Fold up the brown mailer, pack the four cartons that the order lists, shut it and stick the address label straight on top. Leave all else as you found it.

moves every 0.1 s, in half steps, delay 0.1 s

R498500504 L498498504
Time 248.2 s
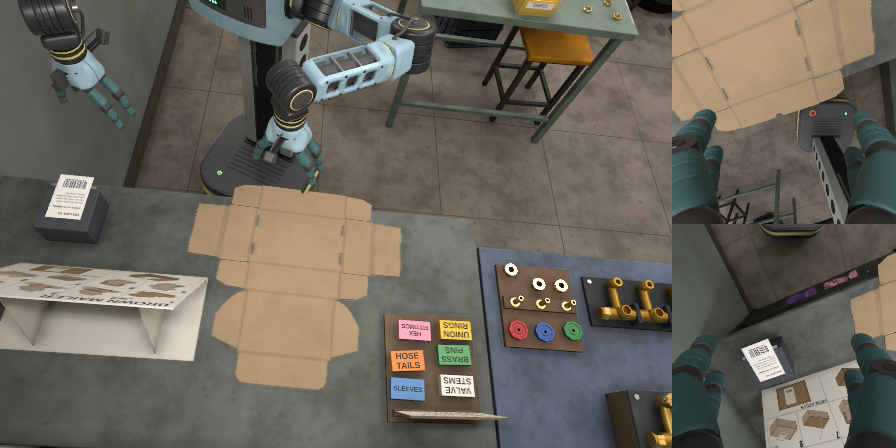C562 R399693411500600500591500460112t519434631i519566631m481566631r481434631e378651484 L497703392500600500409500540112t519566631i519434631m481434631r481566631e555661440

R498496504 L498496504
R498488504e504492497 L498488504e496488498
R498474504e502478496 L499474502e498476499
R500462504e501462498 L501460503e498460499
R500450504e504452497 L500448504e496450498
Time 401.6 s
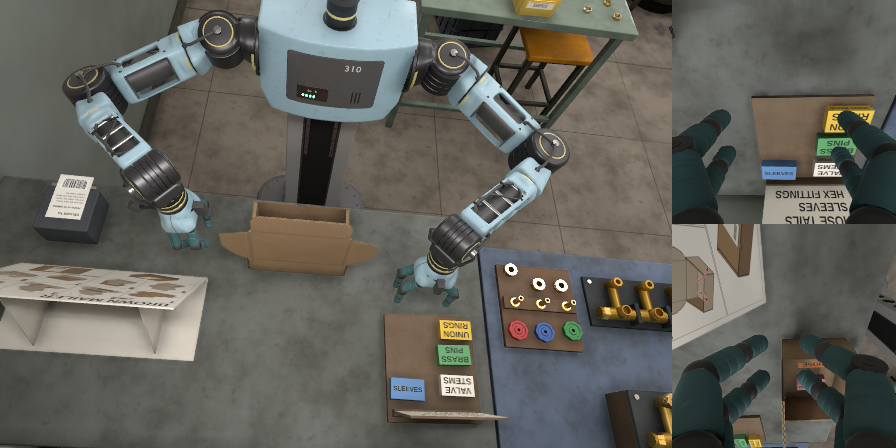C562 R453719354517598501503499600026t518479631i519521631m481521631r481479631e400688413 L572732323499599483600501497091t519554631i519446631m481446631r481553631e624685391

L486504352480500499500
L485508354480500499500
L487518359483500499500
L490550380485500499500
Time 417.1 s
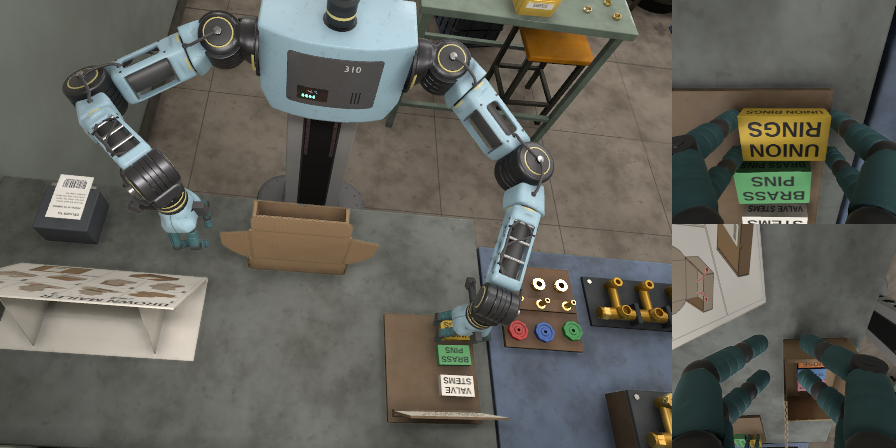C562 R453719354518598501503499600026t518479631i519521631m481521631r481479631e400688413 L600758318500600500600500499070t519544631i519457631m481457631r481544631e622692391

L499428506m500512500
L497390521498502499500
L489374541500506500500
L476390568500518500500
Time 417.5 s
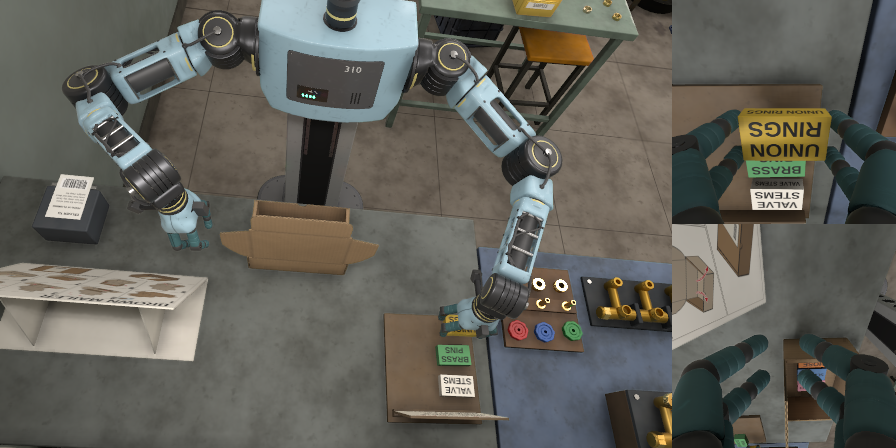C562 R453719354518598501503499600026t518479631i519521631m481521631r481479631e400688413 L599741322500600499600500497070t519543631i519457631m481458631r481544631e626686394

L454422591502536501500
L437454609502550501500
L424476617502560501500
L418486621502562501500
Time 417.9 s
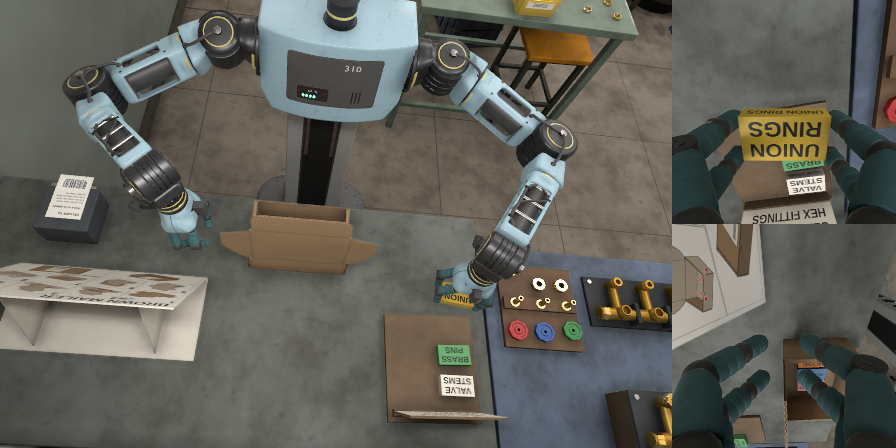C562 R453719354518598501503499600026t518479631i519521631m481521631r481479631e400688413 L589733340500600498595499469070t519543631i519457631m481458631r481544631e633683402

L417490622502564501500e518492526
L415494623503564499500e512494517
L414494621503566499500e503496504
L408496614504568502500
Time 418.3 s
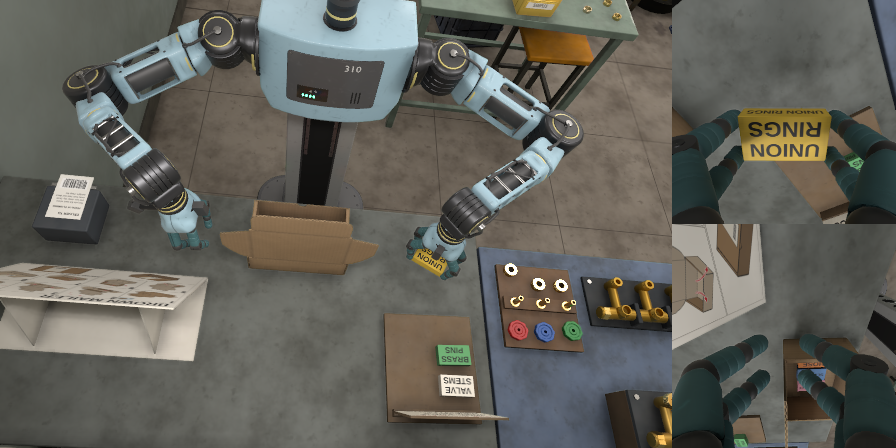C562 R453719355518598501503499600026t518479631i519521631m481521631r481479631e400688413 L576732357501600498580498440070t519543631i519457631m481458631r481544631e636682405

L400496603504570502500
L387500584504572502500
L372502559502572501500
L362504534502570501500
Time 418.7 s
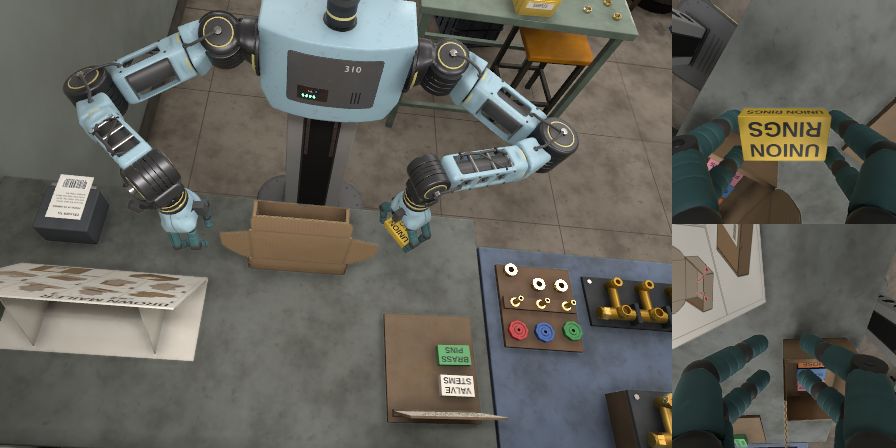C562 R453719355517598501503499600026t518479631i519521631m481521631r481479631e400688413 L558732372500600499549499413070t519543631i519457631m481458631r481544631e630685397

L357506512502568501500
L356508500502566501500
L355510493499566502500e366506423
L381508494499554502500
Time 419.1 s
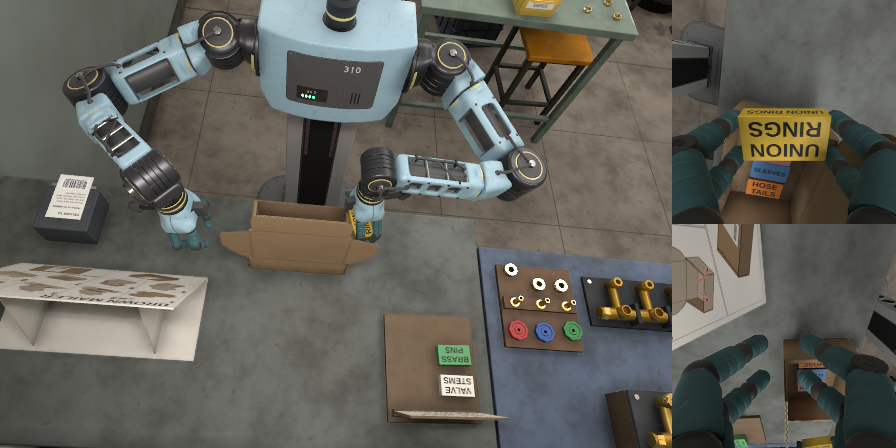C562 R453719354517598501503499600026t518479631i519521631m481521631r481479631e400688413 L531733372501600500507500400070t519543631i519457631m481458631r481544631e609688381

L427504496
L469500501499514502500
hold
hold
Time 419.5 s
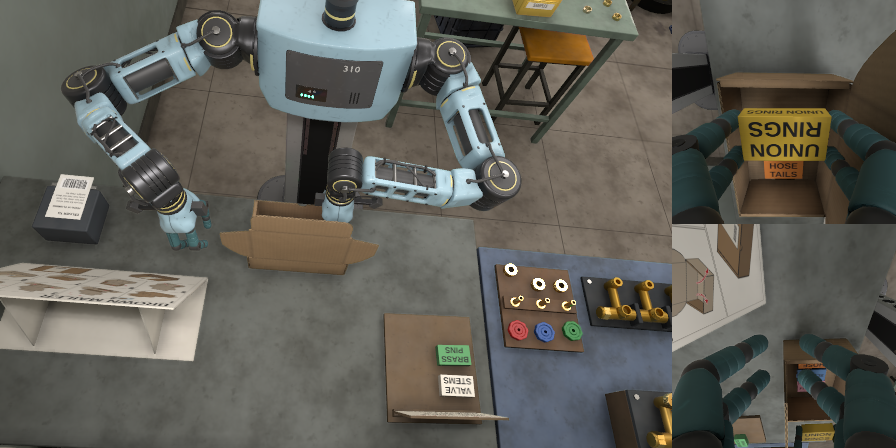C562 R453719355518598501503499600026t518479631i519521631m481521631r481479631e400688413 L524734372501600500498500400070t519543631i519457631m481458631r481544631e600688377

hold
L501532498
L499566497
L501590498
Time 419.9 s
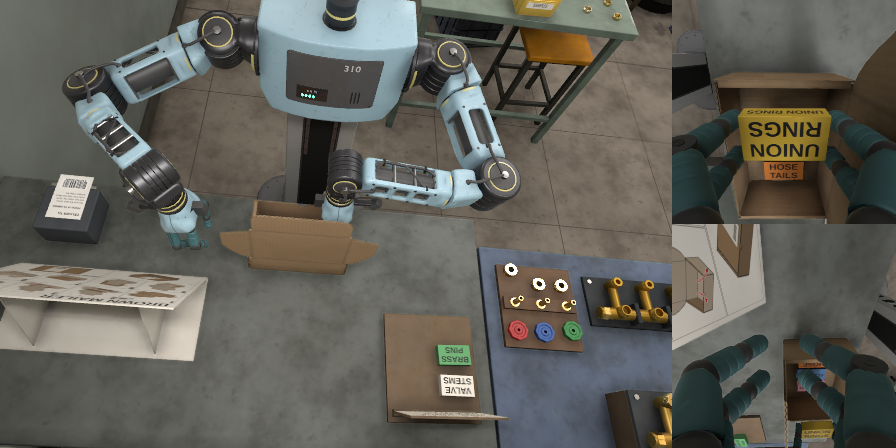C562 R453719355518598501503499600026t518479631i519521631m481521631r481479631e400688413 L524738371500600500498500400070t519543631i519457631m481458631r481544631e600690378

L502596501
L504588502
L504578502
L501560503499500502500
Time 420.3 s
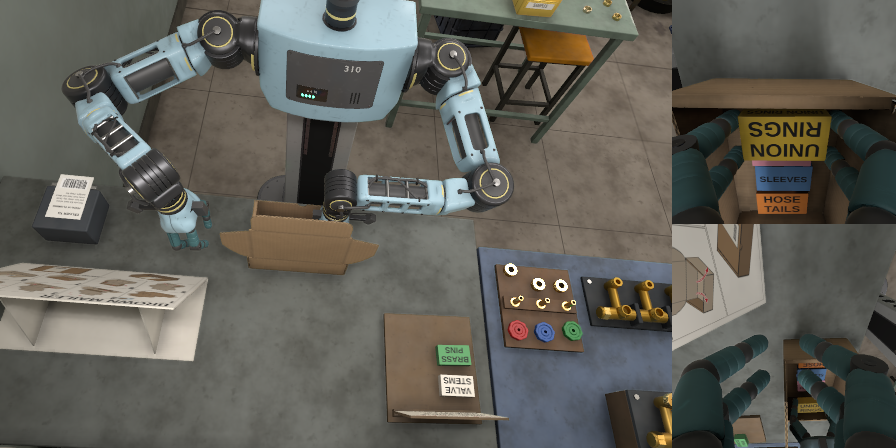C562 R453719354518598501503499600026t518479631i519521631m481521631r481479631e400688413 L524754371500600500498500400070t519543631i519457631m481458631r481544631e600697380

L501544503
L501528503
hold
hold
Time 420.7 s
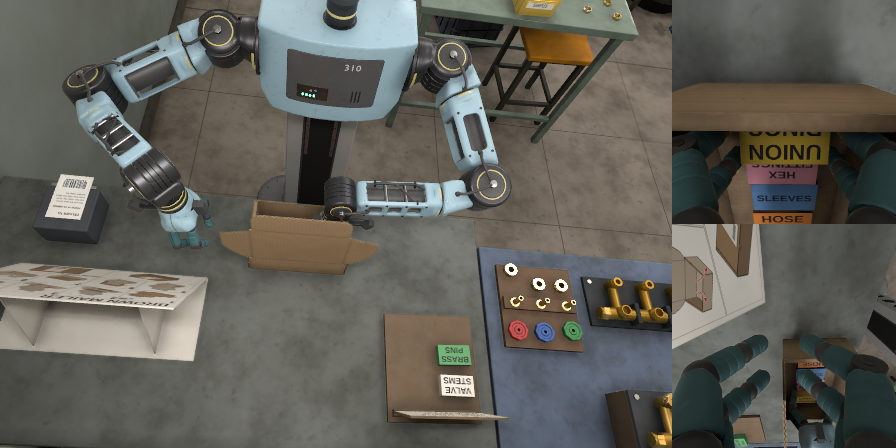C562 R453719355518598501503499600026t518479631i519521631m481521631r481479631e400688413 L524758371499600500497500400070t519543631i519457631m481458630r481544631e601698381

hold
hold
hold
L502504501
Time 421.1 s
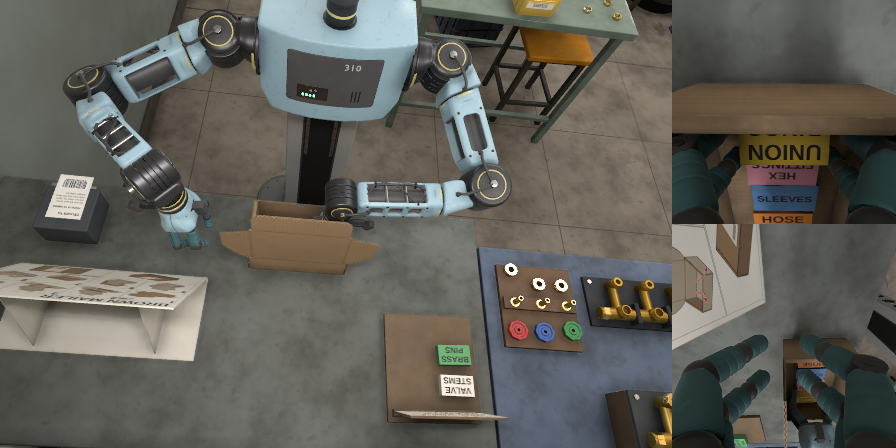C562 R453719355518598501503499600026t518479631i519521631m481521631r481479631e400688413 L524758371498600501497501400070t519543631i519457631m481458630r481543631e601698381

L504496500
L511494501
L517496501
L517502501
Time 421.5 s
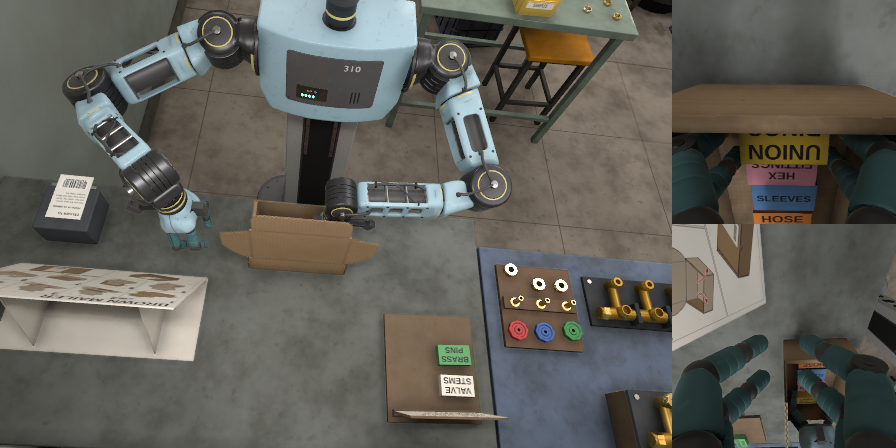C562 R453719354518598501503499600026t518479631i519521631m481521631r481479631e400688413 L526757371499600500498500400070t519543631i519457631m481457631r481543631e602698381

L511510501
L504514502
L500516500
L497514501
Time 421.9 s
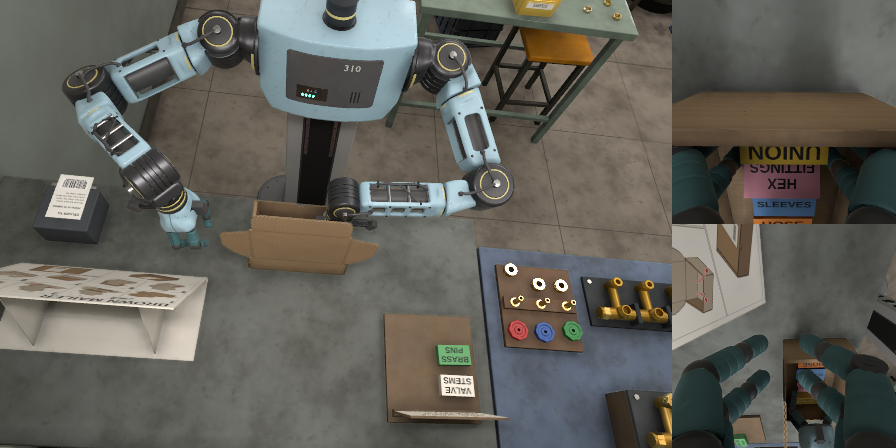C562 R453719355518598501503499600026t518479631i519521631m481521631r481479631e400688413 L526759371500600500497500400070t519543631i519457631m481457631r481543631e602698381

L495510502
L495502502
hold
hold
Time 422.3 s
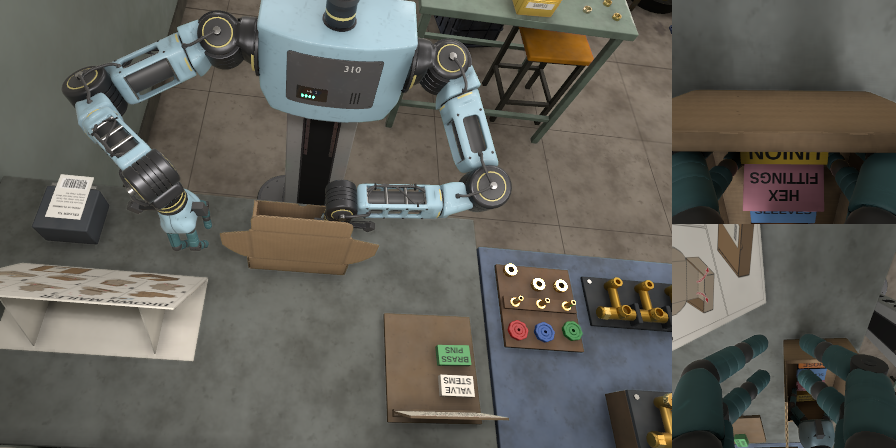C562 R453719355518598501503499600026t518479631i519521631m481521631r481479631e400688413 L525760371500600500498500400070t519543631i519457631m481457631r481543631e601699381

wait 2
Lt500497500i500506500m500506500r500494500
Lt500501500i500501500m500501500r500501500
Lt500502500i500498500m500498500r500502500
Lt500504500i500496500m500496500r500504500
Lt500508500i500490500m500490500r500508500
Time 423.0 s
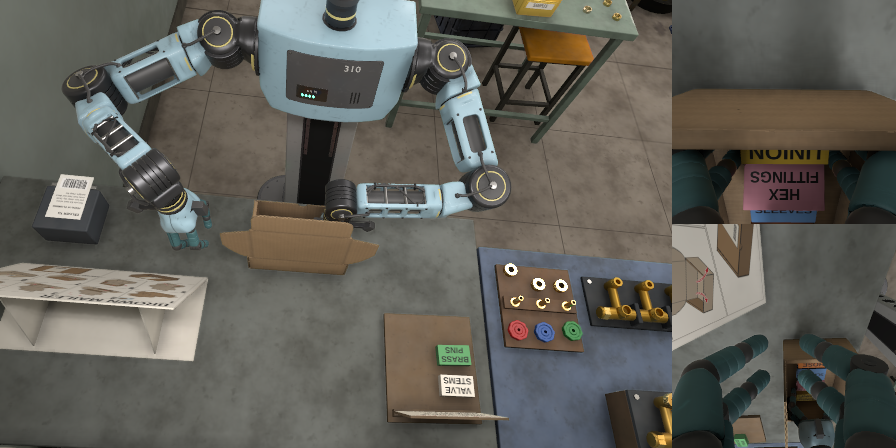C562 R453719354518598501503499600026t518479631i519521631m481521631r481479631e400688413 L525760371500600500498500400077t519547631i519454631m481454631r481547631e601699381

Lt500508500
Lt500505500i500494500m500494500
hold
L490498502
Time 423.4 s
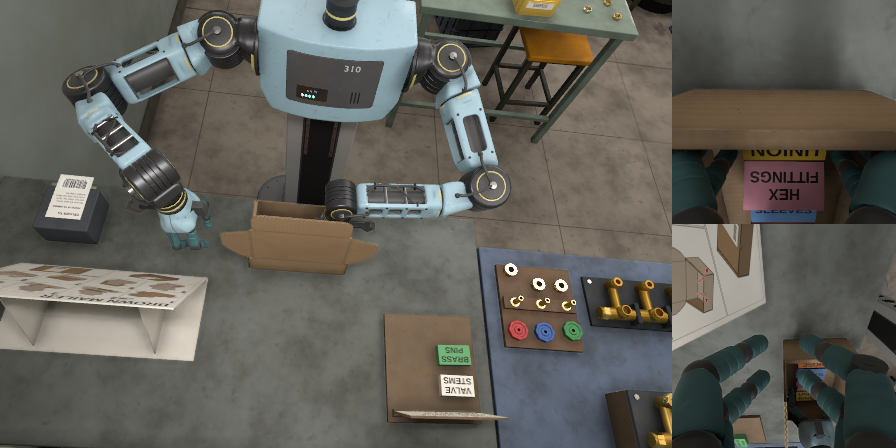C562 R453719354518598501503499600026t518479631i519521631m481521631r481479631e400688413 L525760371500600500498500400090t519553631i519447631m481447631r481553631e601699381

L468498502
L447498504
L434498504
L431498505
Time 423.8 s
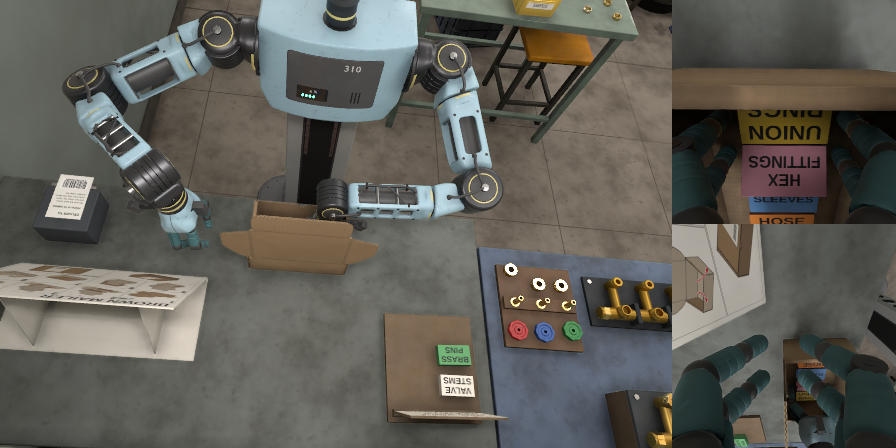C562 R453719354518598501503499600026t518479631i519521631m481521631r481479631e400688413 L516760371500600500498500400090t519553631i519447631m481447631r481553631e594700379

L431498505
L445498505
L468498502
hold
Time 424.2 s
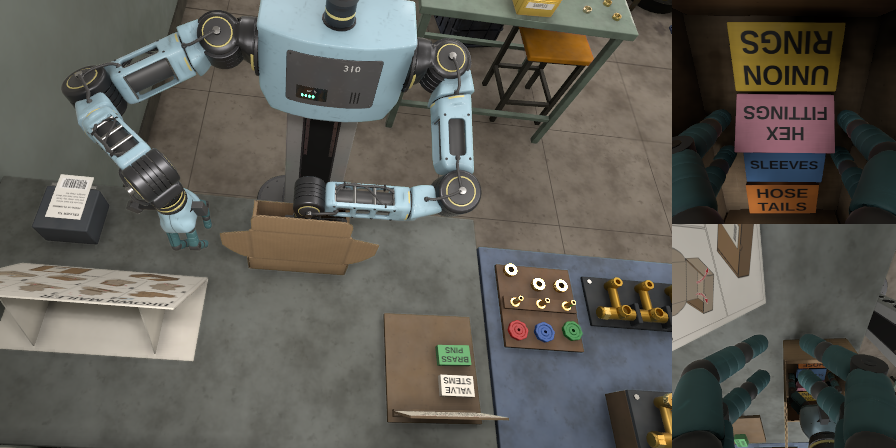C562 R453719354518598501503499600026t518479631i519521631m481521631r481479631e400688413 L508759371500600500498500400090t519553631i519447631m481447631r481553631e584701377

hold
L501500503
hold
Lm500504500r500497500
Lm500506501r500494501
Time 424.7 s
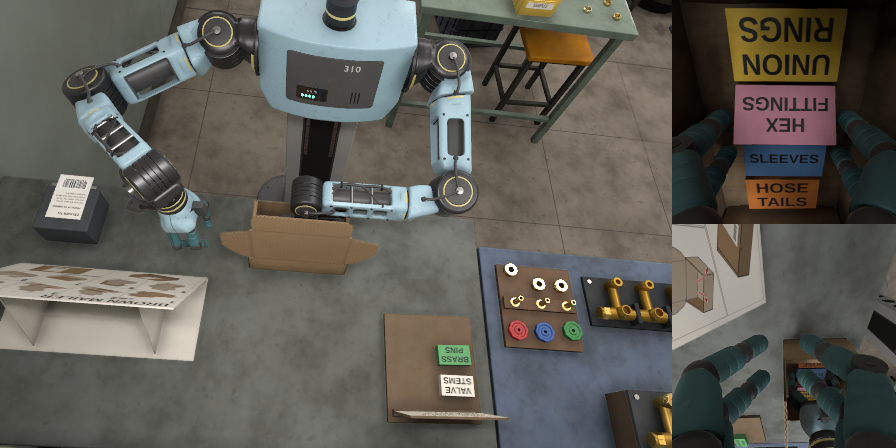C562 R453719354518598501503499600026t518479631i519521631m481521631r481479631e400688413 L507760371500600500498500400090t519553631i519447631m481448631r481553631e584701377

Lm500506501r500494501
Lm500506501r500494501
Lm500504500r500496500
L502498501
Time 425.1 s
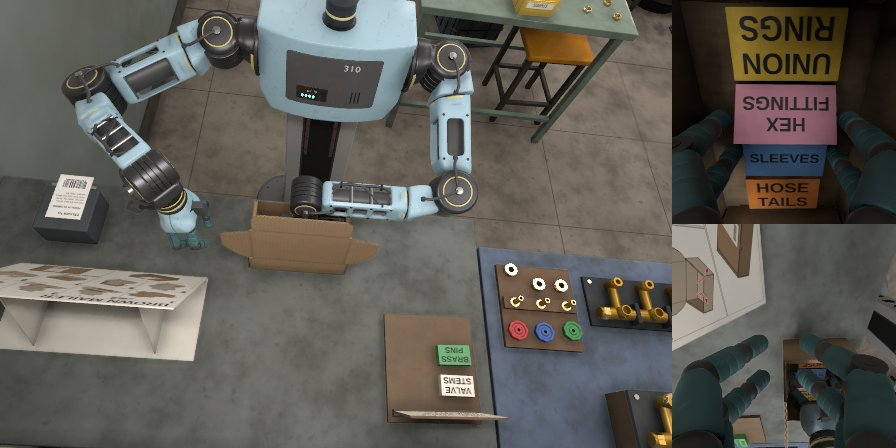C562 R453719354518598501503499600026t518479631i519521631m481521631r481479631e400688413 L507760371500600500498500400090t519553631i519447631m481454632r481547632e584701378

Lm500502500r500498500
Lm500502500r500498500
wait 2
L499500502r500498500
L495500502
L492500503
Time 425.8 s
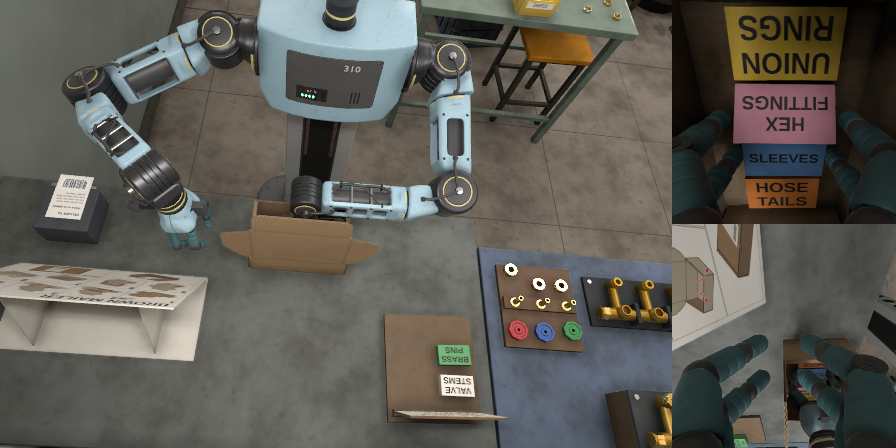C562 R453719354518598501503499600026t518479631i519521631m481521631r481479631e400688413 L507760371500600500498500400090t519553631i519447631m481455632r481545632e583701377

L492498503
L492498503m500502500r500498500
L493498501
hold
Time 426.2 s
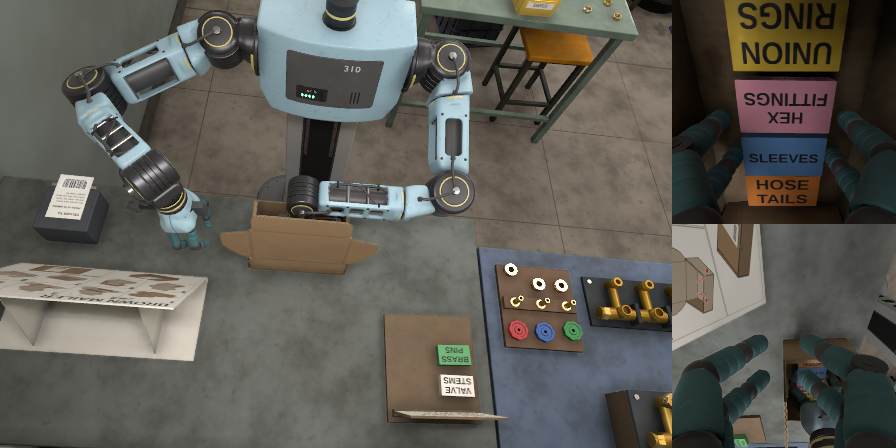C562 R453719354518598501503499600026t518479631i519521631m481521631r481479631e400688413 L505759371500600500498500400090t519553631i519447631m481456632r481545632e582701377

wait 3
L501500503m500501500r500499500
Lm500499500r500499500
R505498503497500501500 L501474503t500498500i500502500m500501500r500499500
R510498502496498500500 L501428503m500501500r500499500
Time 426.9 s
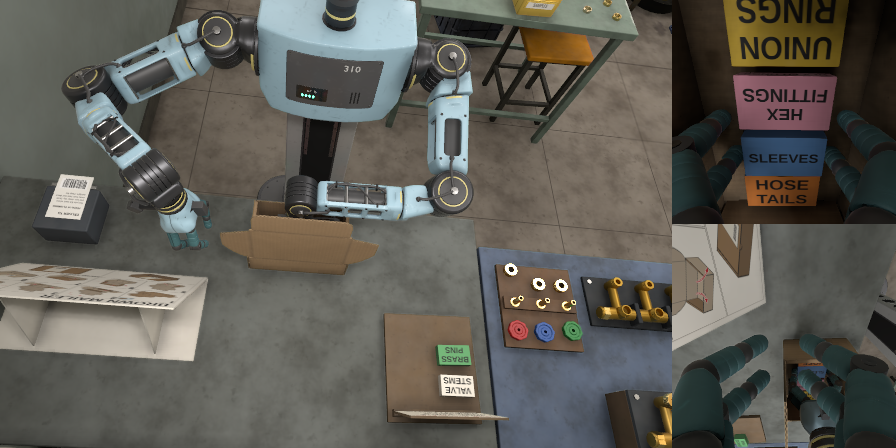C562 R453719354518598500503499600026t518479631i519521631m481521631r481479631e400688413 L505757372500600500498500400089t519552631i519447631m481455632r481545632e581701377

R511498501 L503388504t500498500m500501500r500499500
L506366507r500499500e501440480
L525370508r500499500
L558388508501500503500r500499500
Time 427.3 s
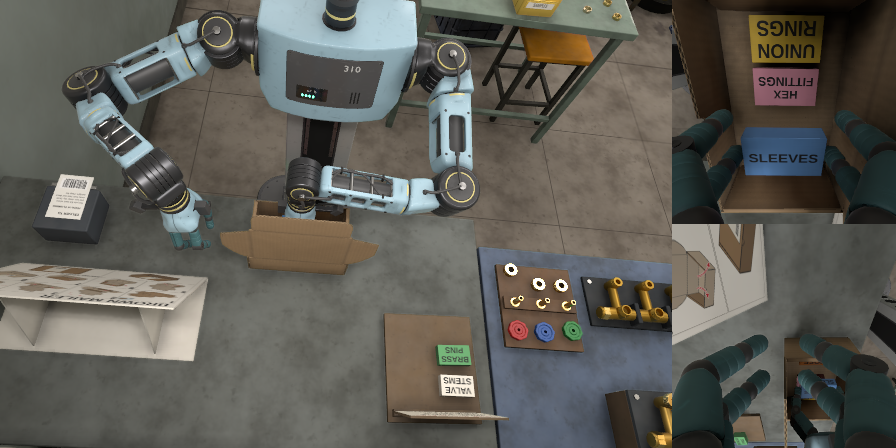C562 R454719354518598499503500600026t518479631i519521631m481521631r481479631e400688413 L506739372499600499498499400087t519551631i519448631m481455632r481545632e582692374

L593416509500500504500r500499500e598450504
L622444509501500507500r500499500e623458521
L637464510501500507500r500499500e640472540
L642474508502500505500e645484558
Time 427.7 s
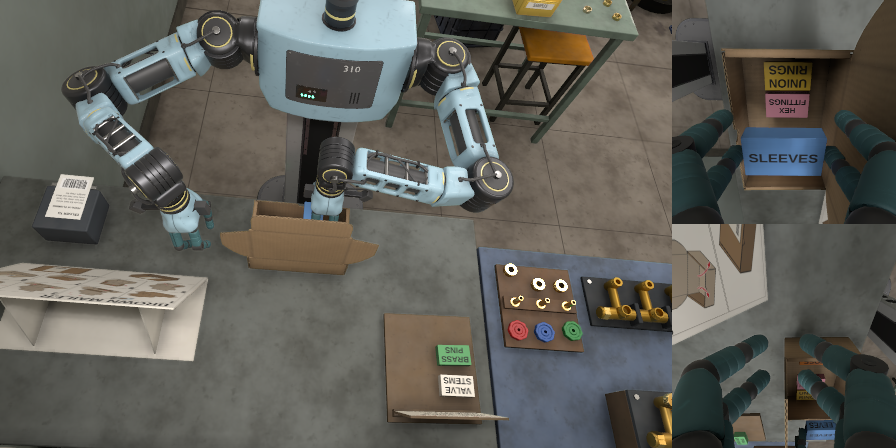C562 R454719354518598499503500600026t518479631i519521631m481521631r481479631e400688413 L523727373495600499498499400086t519551631i519448631m481455632r481545632e601685377

L644478509502500505500e641486576
L643478506502500505500
L641478496503500508500m500502500
L636476479502500510500
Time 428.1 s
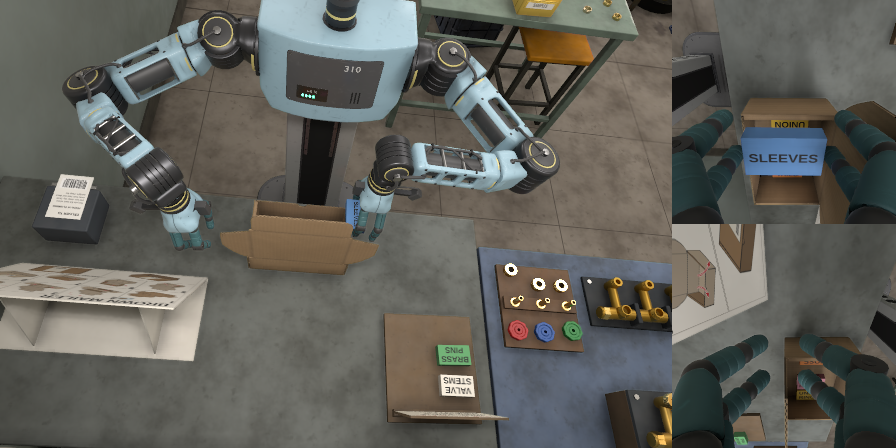C562 R454719354518598499503500600026t518479631i519521631m481521631r481479631e400688413 L550723373490599500498500400086t519551631i519448631m481455632r481545632e625683392

L625476451500500513500
R501500503 L606476422499500515500
L559480404498500513500
L496488396498500504500
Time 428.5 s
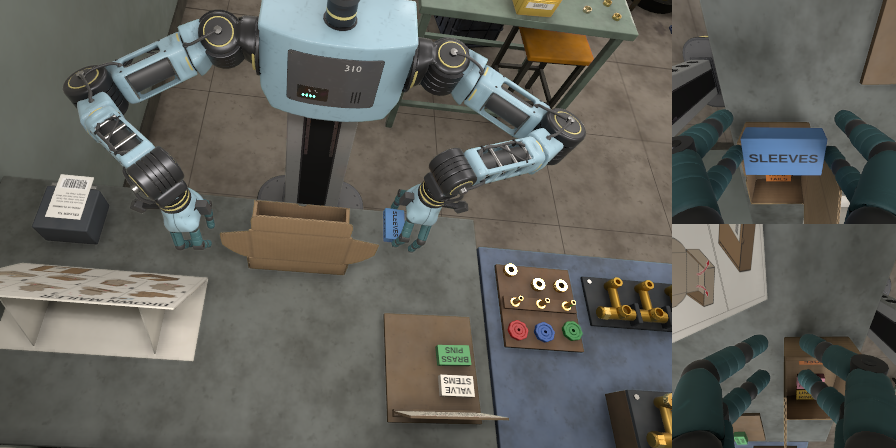C562 R454719355518598499503501600026t518479631i519521631m481521631r481479631e400688413 L565719362482598500498500400086t519551631i519448631m481455632r481545632e636681405

L461496415
L460500450
L478500481
hold
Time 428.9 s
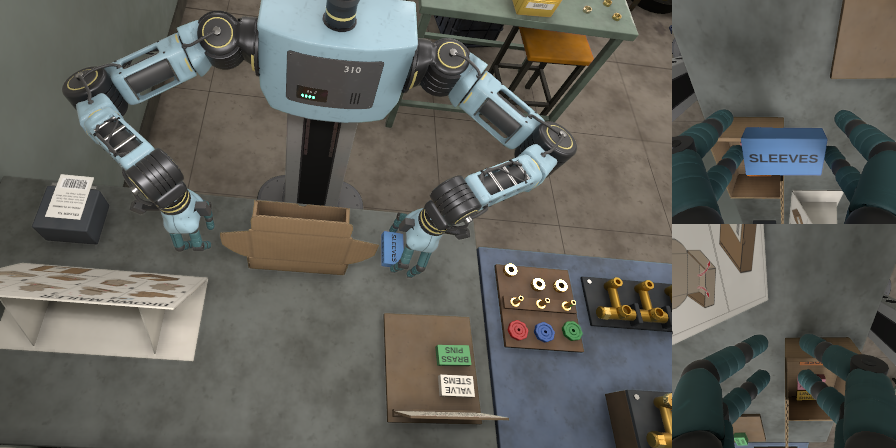C562 R454719354518598499503500600026t518479631i519521631m481521631r481479631e400688413 L559719351482598500497500400086t519551631i519448631m481455632r481545632e629682396

hold
hold
hold
hold
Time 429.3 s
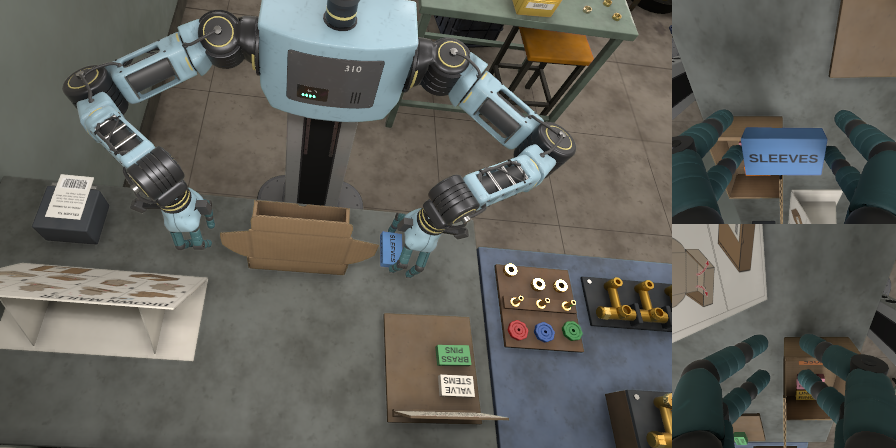C562 R454719354518598499503500600026t518479631i519521631m481521631r481479631e400688413 L560719351482598499498499400086t519551631i519448631m481455632r481545632e629682396

Re500492500 Le501490498
R501500503
Re498484504 Le502484501
Re498482504 L501500503e501484503
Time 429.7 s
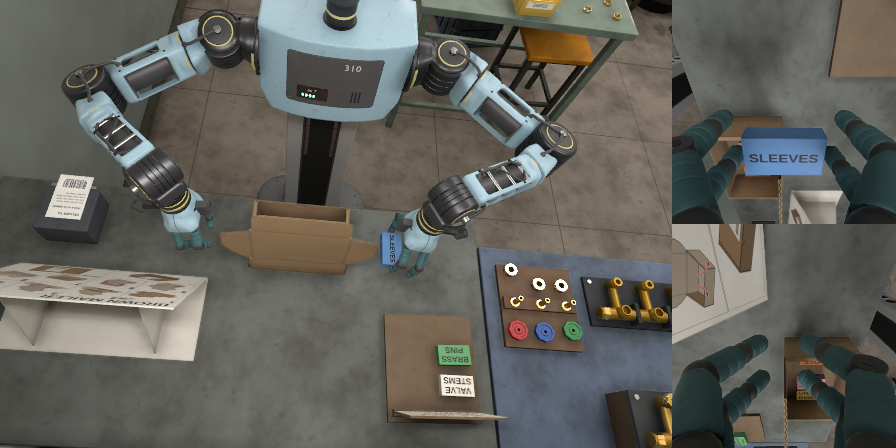C562 R454719354518598499503501600026t518479631i519521631m481521631r481479631e400687413 L559719351482598499498499400086t519551631i519448631m481455632r481545632e629681396

Re499478506 Le501480503
Re499476506 Le501478503
Re499470506 L501500503e501474503
Re498468508 Lm500502500e500472504
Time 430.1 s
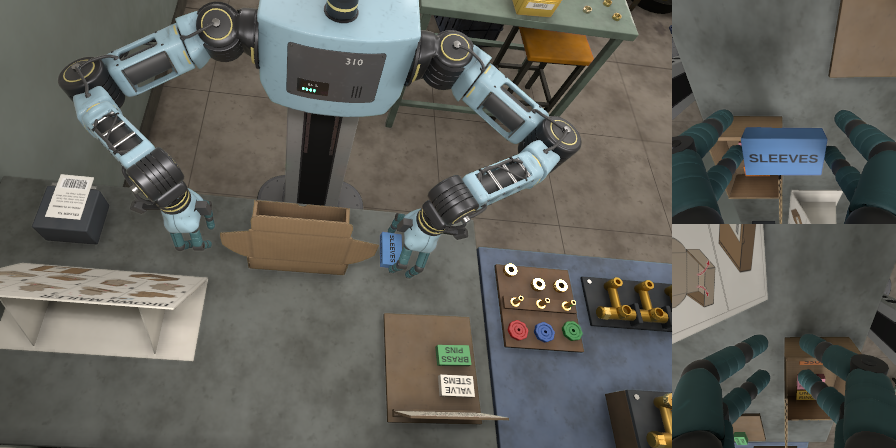C562 R454719354518598499503500600026t518479631i519521631m481521631r481479631e400683414 L559719351482598499498499400086t519551631i519448631m481455632r481545632e630677397

Re498464508 Le500468504
Re500464509 Le500466504
Re501460507 Le498464504
Re501458507 Lm500502501e498462504
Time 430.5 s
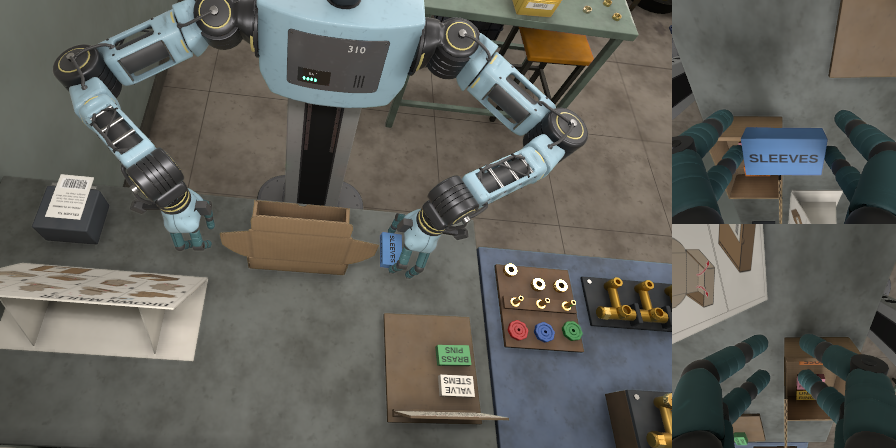C562 R454719354518598499502500600026t518479631i519521631m481521631r481479631e400676416 L560719351482598500498499400086t519551631i519448631m481456632r481545632e630671398

Re502458505 Le498462504
Re502460505 Le496462503
Re503460504 Lm500502500r500498500e497462501
Re503462504 Le497464501
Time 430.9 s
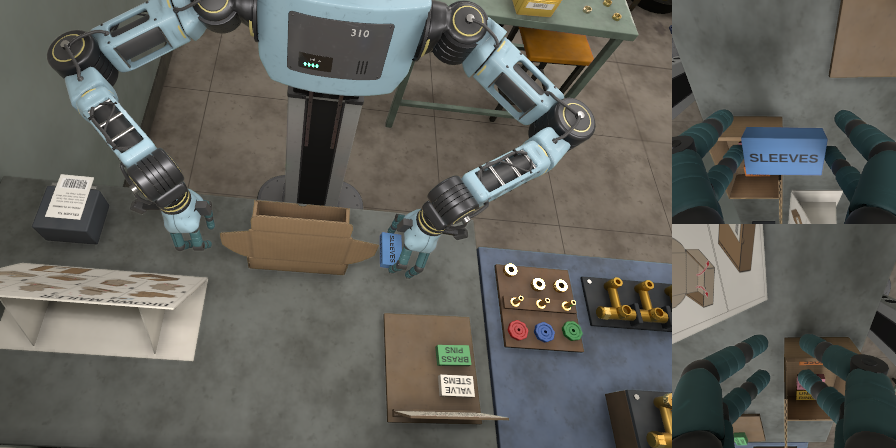C562 R454719354518598499502500600026t518479631i519521631m481521631r481479631e400669417 L559719351482598500498499400086t519551631i519448631m481456633r481545632e630665398

Re503464504 Le496466500
Re504466502 Le496468500
Re504468502 Le496470500
Re504472502 L501498503e496472500
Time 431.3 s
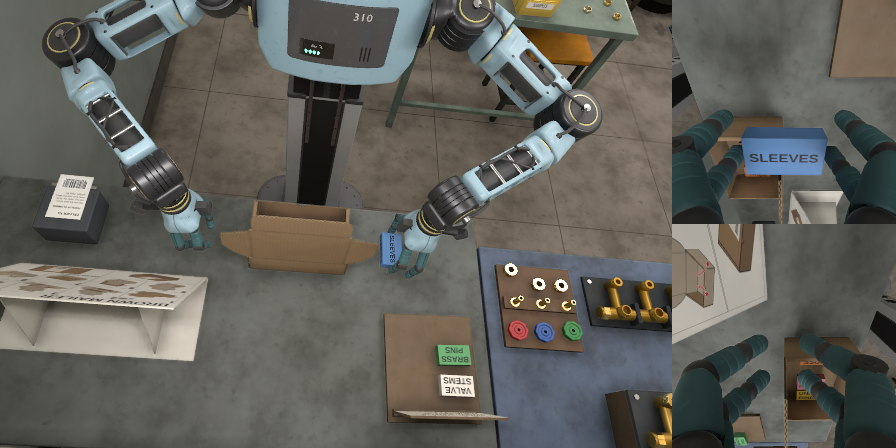C562 R454719354518598499503500600026t518479631i519521631m481521631r481479631e400663417 L559719351482598499498499400086t519551631i519448631m481456633r481545632e629659399

Re504476500 Le496476500
R501496503e504480500 Lm500502499e496480500
Re502482501 L499496502
hold
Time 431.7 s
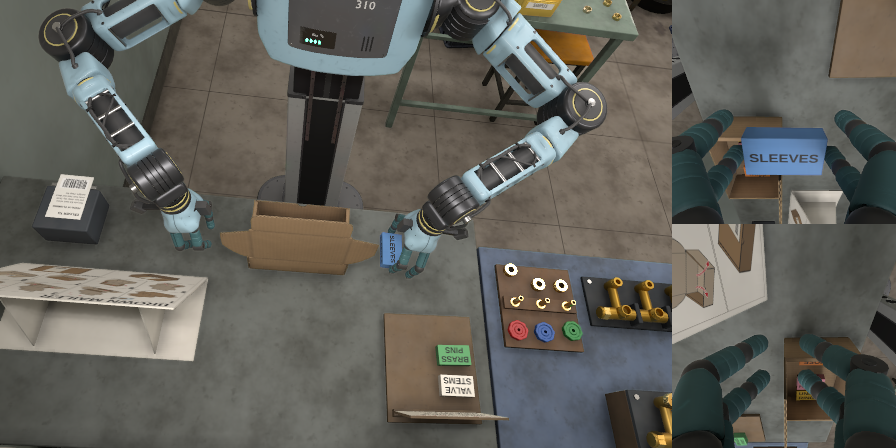C562 R454719354518598499502500600026t518479631i519521631m481521631r481479631e401659418 L559719351482598500498499400086t519551631i519448631m481456632r481545632e629655399

Lm500501500
L501498503
hold
hold
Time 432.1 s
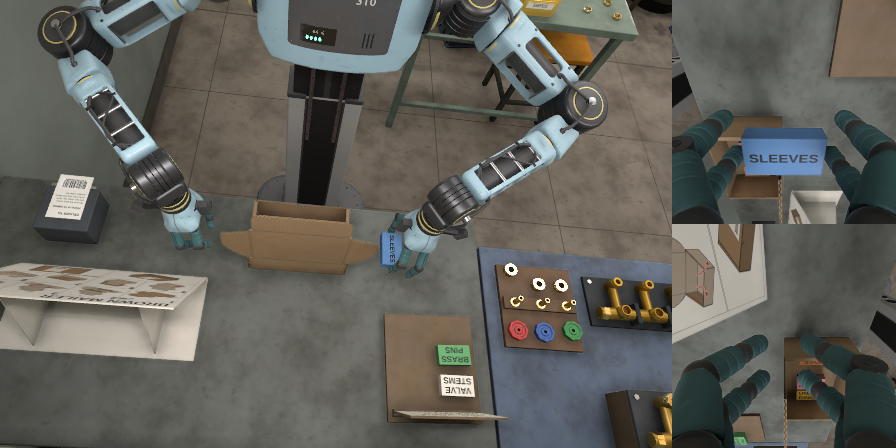C562 R454719354518598499503500600026t518479631i519521631m481521631r481479631e401658418 L559719351482598499498499400086t519551631i519448631m481455632r481545632e629655399

R502498501 L502498501
R504498497 L504498500 B499499499
R507498494 L508498497 B498498498
R511498492 L512496497 B496497497
R514498489499498502500 L516496494500498500500 B495496496
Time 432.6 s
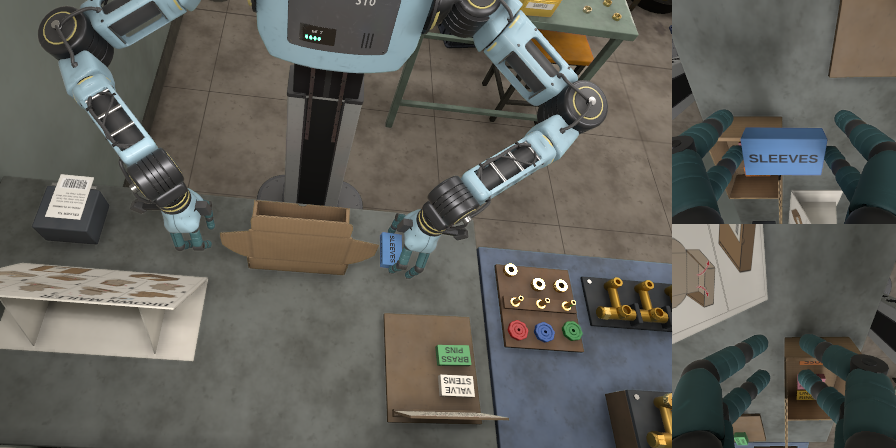C562 R454719354518598499503500600026t518479631i519521631m481521631r481479631e401659418 L559719351482598500497499400086t519551631i519448631m481455632r481545632e628655400

R520498485 L519498493m500502501r500498501 B494495495
R526498479498496499500 L525498490500496500500 B493494494
R528500474 L528498487500496500500 B492494493
R532498471498496499500 L532498484r500498500 B491493492
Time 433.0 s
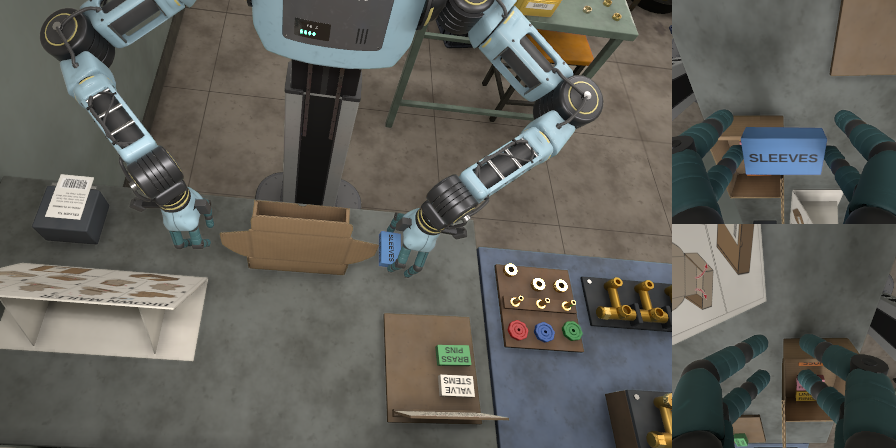C562 R454719355518598499503501600026t518479631i519521631m481521631r481479631e401661419 L559719351482598500497499400086t519551631i519448631m481455632r481545633e626654402

R535498468500496500500 L535498483498496499500 B490492492
R539498465500496500500 L537498482498496499500 B489491491
R540498463500496500500 L540498481500494500500m500502500 B489491490
R542500462498494499500 L543498480500494500500 B489491490
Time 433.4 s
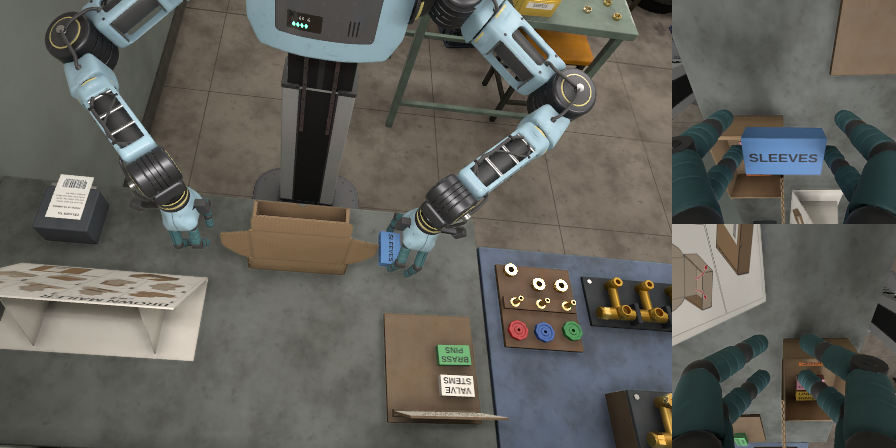C562 R453719355518598499504500600026t518479631i519521631m481521631r481479631e402663420 L558719352482598500497499400086t519551631i519448631m481455633r481544633e622653405

R544498459497494501500 L545498479500494500500 B488491490
R545498457497494501500 L546500478500494500500r500498499 B487490489
R547496458 L547498480500494500500 B487490489
R546498460500494500500 L545498479498494499500m500502499 B487490489
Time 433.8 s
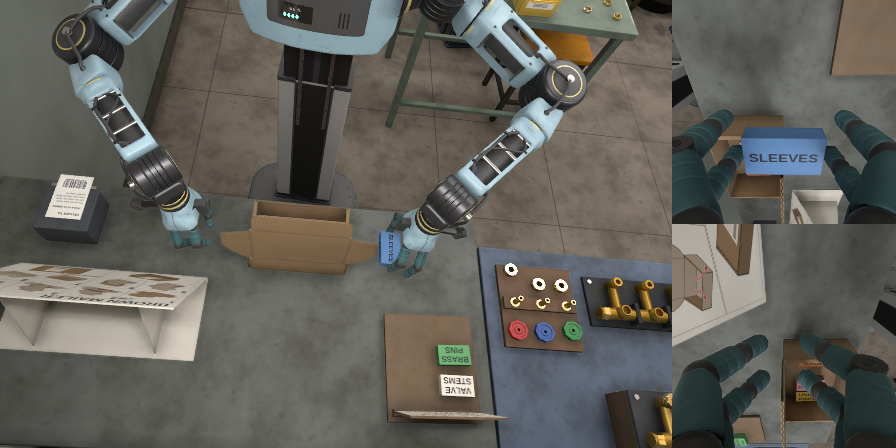C562 R453719355517598499503501600026t518479631i519521631m481521631r481479631e403665422 L559719352482598500497499400086t519551631i519448631m481455633r481544632e618652409

R547498458500494500500 L546498478498494499500 B487490489
R545500457500494500500 L546498478 B488489489
R545498457498496499500 L546498478500494500500 B488490490
R542498458498496499500 L543498479e502490501 B488491490
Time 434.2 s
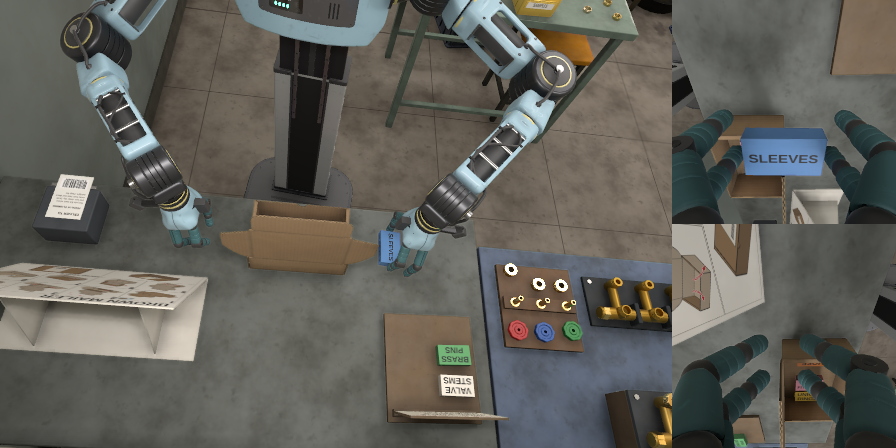C562 R453719355518598499503500600026t518479631i519521631m481521631r481479631e407665423 L559719352482598500497499400086t519551631i519448631m481455632r481544632e613651413

R542498462498496499500 L543498480500494500500 B488491490
R540498466497494501500 L542498482r500499501 B489491491
R538500467 L536498484498494499500m500502501 B490492491
R533498467497496501500 L533498482 B491493492
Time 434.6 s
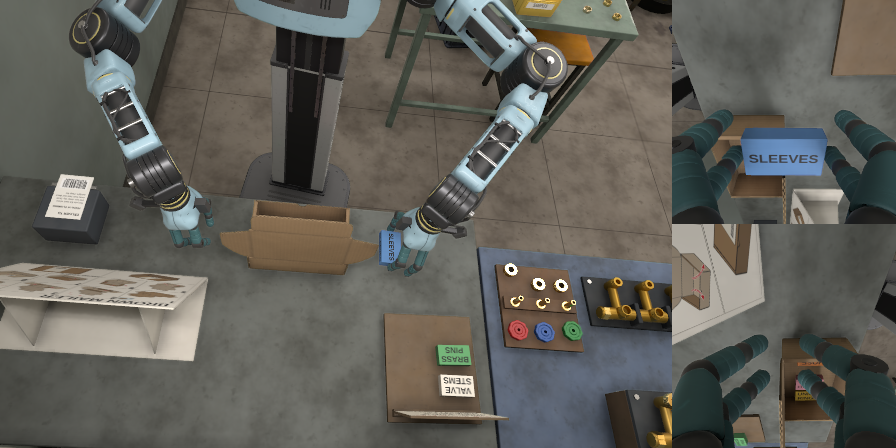C562 R454719356517598499503501600026t518479631i519521631m481521631r481479631e410663425 L559719352482598499497499400086t519551631i519448631m481456632r481545632e609650416

R530498470500496500500 L530498483498496499500 B492493493
R527498475 L528498487500496500500r500498500 B493494494
R523498480 L522498491m500502500 B494495494
R518498484498498499500 L519498493 B495496495
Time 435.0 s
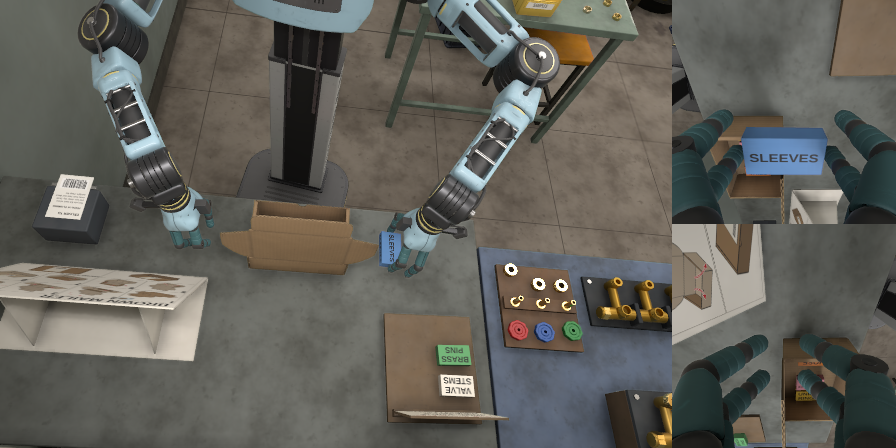C562 R454719355517598499503500600026t518479631i519521631m481521631r481479631e414662427 L559719352482598499497499400086t519551631i519448631m481456632r481545632e606650418

R515498487 L514498493 B496496497
R511498492 L511498496500498500500r500498500 B497497498
R506498496 L505498498
hold
